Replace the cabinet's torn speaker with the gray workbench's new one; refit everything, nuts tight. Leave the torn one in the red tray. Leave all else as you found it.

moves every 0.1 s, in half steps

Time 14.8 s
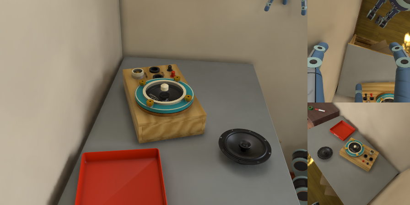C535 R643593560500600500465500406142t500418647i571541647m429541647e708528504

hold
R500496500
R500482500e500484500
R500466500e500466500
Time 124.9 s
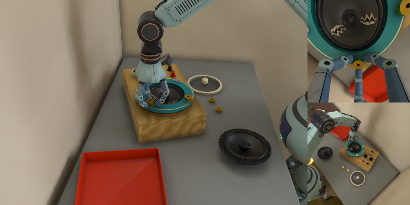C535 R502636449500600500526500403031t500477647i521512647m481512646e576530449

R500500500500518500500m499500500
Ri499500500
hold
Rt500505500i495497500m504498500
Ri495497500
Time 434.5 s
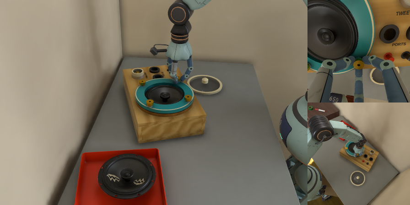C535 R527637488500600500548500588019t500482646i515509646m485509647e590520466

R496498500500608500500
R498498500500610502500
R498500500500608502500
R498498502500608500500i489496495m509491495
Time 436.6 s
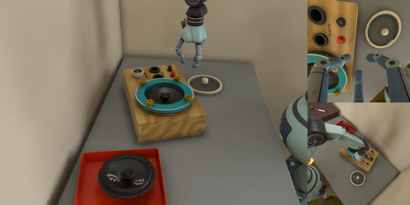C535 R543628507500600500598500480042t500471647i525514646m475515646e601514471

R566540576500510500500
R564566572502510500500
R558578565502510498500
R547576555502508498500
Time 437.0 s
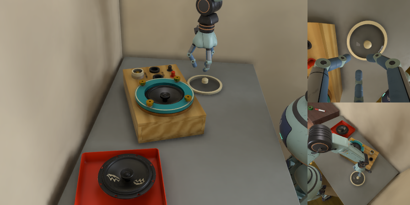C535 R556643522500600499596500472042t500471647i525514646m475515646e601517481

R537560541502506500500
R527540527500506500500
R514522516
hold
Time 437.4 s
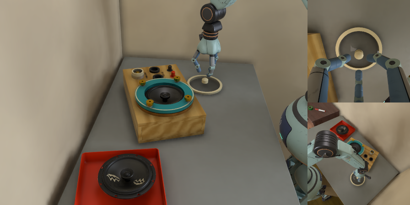C535 R561651528500600499595500469042t500471647i525514646m475515646e600522488

R500502500
hold
hold
R500510502
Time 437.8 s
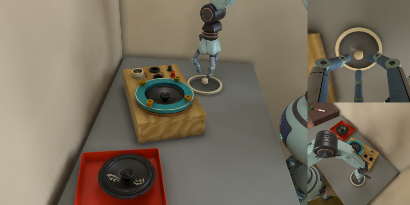C535 R561651527500600500595500469042t500471647i525514646m475515646e599522488

R498526504
R498536504
R500536500
R500526500
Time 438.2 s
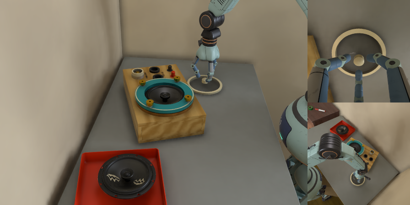C535 R561658528500600499595499469042t500471647i525514646m475515646e597526491

R500512500
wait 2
Rt500501500i499500500m501499500
Rt500505500i496498500m504498500
hold
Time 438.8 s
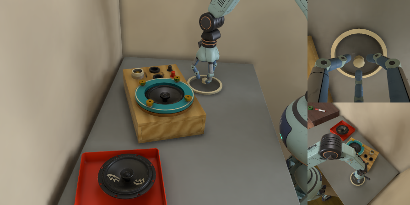C535 R561659528500600500595500469039t500473647i524514646m476514646e596527492

Rt500505500i496498500m504498500
Rt500505500i496498500m504497500
Rt500505500i496498500m504497500
Rt500505500i496498500m504497500
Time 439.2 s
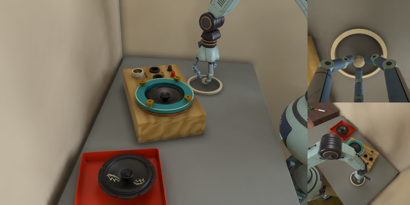C535 R561659528500600500595500469027t500479647i519511646m481511647e596527492

Rt500505500i496498500m504498500
Rt500505500i496497500m504498500
Rt500500499i496497500m501500500
R500500500t500504498i495497497m506497497
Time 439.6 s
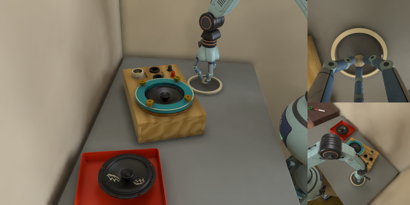C535 R561659528500600500595500469021t500483647i516509647m483510647e596527492

Rt500506497i493496496m508495496
hold
Ri496498499
Ri496498498m505497498
Rt500503499
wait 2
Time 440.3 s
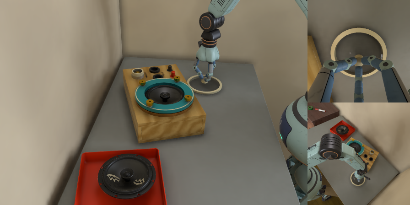C535 R561659528500600500595500469014t500486645i513507645m486508646e596527491

R500490500500498500500
R500470500500496500500
R498440500500492500500t500503499i495497498m506497497
R498410498500486500500t500503499i494497497
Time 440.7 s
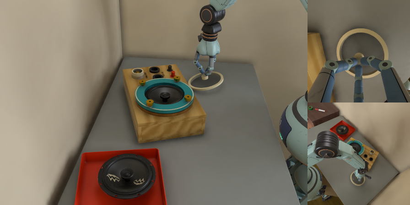C535 R560649528500600500597500474007t500489644i511506644m490505644e599523489

R490392486500482500500t500504498i494497497m506497497
R477386473500482500500t500504499i495497498m505497498
R465402457500482500500t500499503i502502504m498501504
R473448467500488500500t500499503
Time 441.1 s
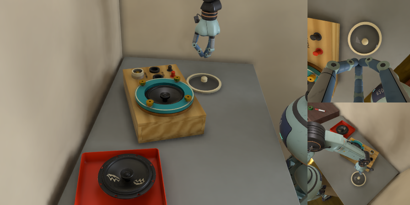C535 R555627521499600501599501487004t500490646i509505645m492505645e607513477

R490486488t500501502i501501503m499500503
Rt500504501i497498501m503498501
R500500502500500500500t500505500m504498500
Rt500499500i502501500m498501500
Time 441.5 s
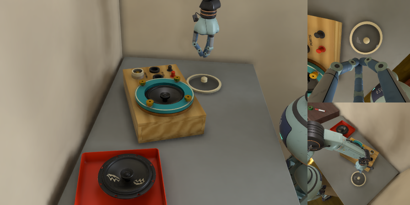C535 R555627521500600501599500488001t500493647i508505647m492505647e607512476

R502512502500502500500t500483499i513508499m486508499
R506528510500506500500t500479499i517510499m483510499
R513552520500512500500i514508500
R517572528500516500500t500492500
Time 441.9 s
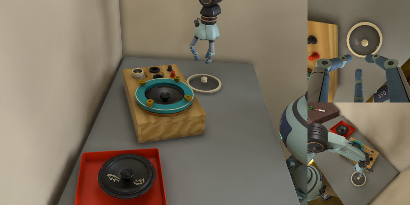C535 R557635524500600500598500481038t500473646i523514646m477513646e605514479

R517580530500516500500
R517580528500516500500
R513562522500514500500
R508542516500510500500
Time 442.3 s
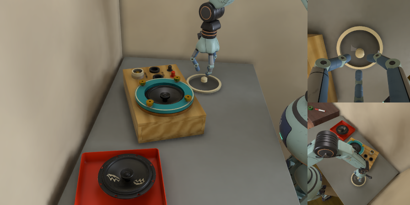C535 R560651529500600500595499470042t500471647i525515647m475514646e599522488

R504520508
hold
hold
hold
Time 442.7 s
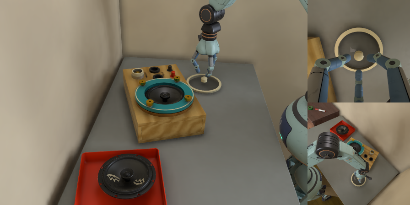C535 R560652530500600500595500469042t500471647i525515647m475515646e599524490

R500518500
R500534500
R500540500
R500534500
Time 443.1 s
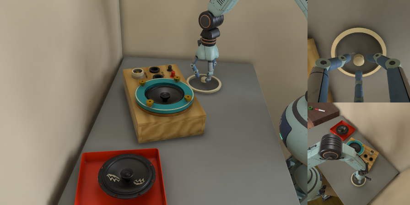C535 R560659530500600500595500469042t500471647i525515647m475515646e596527492

R500520500
hold
R500500500
hold
Rt500505500i496497500m504498500
hold
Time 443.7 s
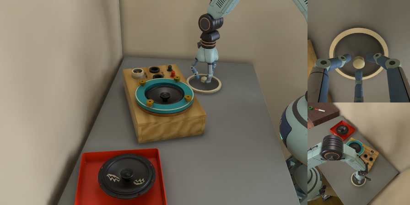C535 R560661530500600500595500469040t500472647i524514647m476514646e595529493

Rt500505500i496498500m504498500
Rt500505500i496498500m504498500
Rt500505500i496498500m504498500
Rt500505500i496498500m504497500
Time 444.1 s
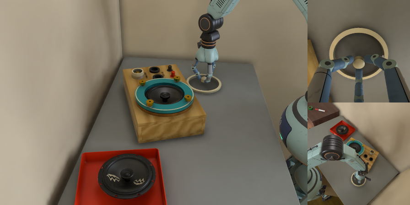C535 R560661530500600500595500469028t500479647i519511647m481512646e595529493

Rt500505500i496498500m504497500
Rt500501500i499500500m500499500
Rt500506497i491495496m508495496
Rt500513494i484490491m516491491
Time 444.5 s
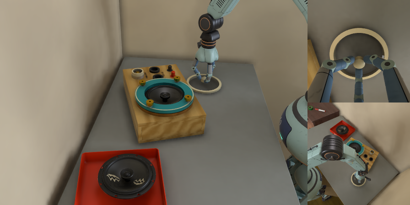C535 R560661530500600500595500469024t500481647i517510647m482510647e595529493

Rt500517491i479487487m522488487
hold
Rm520488488
hold
hold
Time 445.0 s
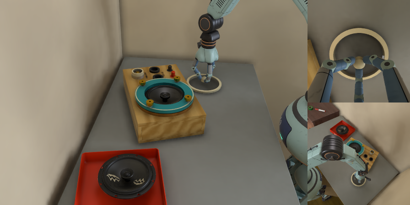C535 R560661530500600500595500469021t500483646i516510646m483510646e595529493

R500484500500498500500
R500462500500496500500
R500434500500492500500
R498412498500488500500
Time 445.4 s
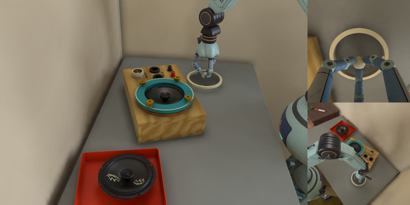C535 R560653530500600500596500473021t500483646i516510646m483510646e598524490

R492396490500484500500
R483394478500482500500
R469402461500482500500
R457416443500482500500
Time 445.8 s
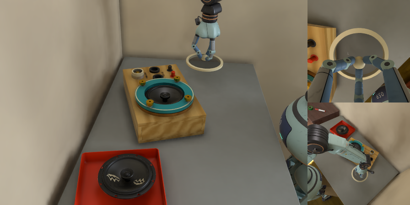C535 R556630525499600501599501485021t500483646i516510646m483510646e606514479

R444440427498482498500
R436462418498482498500
R432482412498482500500
R430492410500482500500
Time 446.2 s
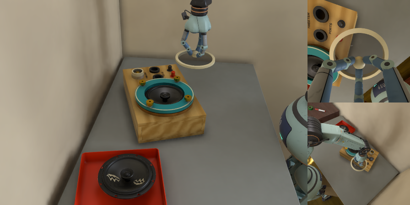C535 R543620507500600500600500499021t500483646i516510646m483510646e605511470

R430500408500482500500
R430504406498482502500
R432508408498484502500
R432510408498484500500
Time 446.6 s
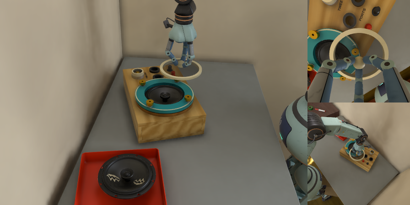C535 R527621487500600501599500513021t500483646i516510646m483510646e597514463

R438514418498484500500
R444516429498486502500
R461512449500490502500
R475508467500492502500
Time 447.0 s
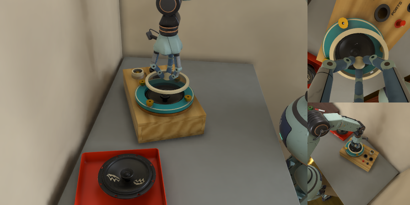C535 R515624471500600501597500523021t500483646i516510646m483510646e589519458

R490504484
hold
hold
hold
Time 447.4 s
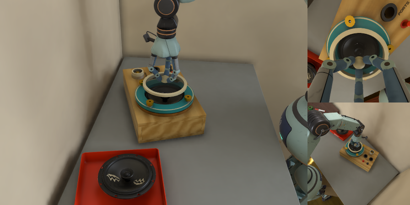C535 R514624469500600500597500525021t500483646i516510646m483510646e588519457

R500500500
R498502500
R498506500
R500510500
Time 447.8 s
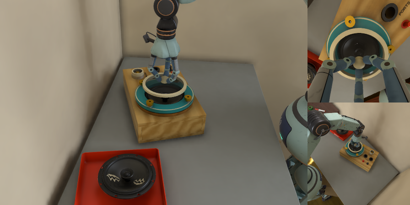C535 R514625469500600500597500525021t500483646i516510646m483510646e588520457

R500512500
R500510500
R500510500
R500510500
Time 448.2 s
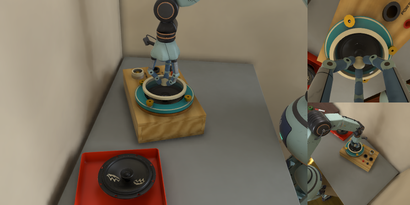C535 R514628469500600500597500525021t500483646i516510646m483510646e587520457

R500510500
R500510500
R500510500
R500510500
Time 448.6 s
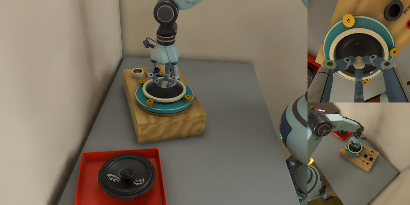C535 R514630469500600500597500525021t500483646i516510646m483510646e586521457

R500510500
R500510500
R500512500
R502512500
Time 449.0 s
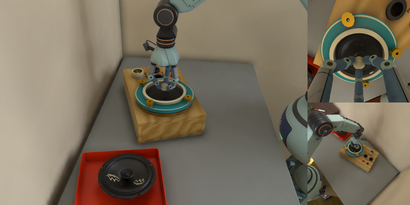C535 R514633469500600500597500525021t500483646i516510646m483510646e585522457

R500510500
R500512502
R500516502
R500520500
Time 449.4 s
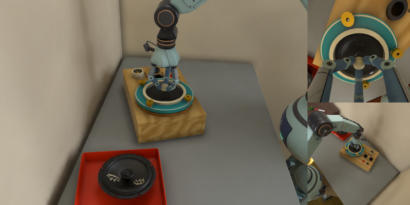C535 R514633469499600500597501525021t500483646i516509645m483510645e585522458

R500522500
R498500500
hold
R498504502
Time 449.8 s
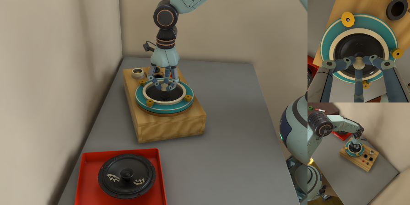C535 R514633469500600500597500525021t500482646i516509646m483510645e585522457

hold
hold
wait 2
R500508500
R500512500
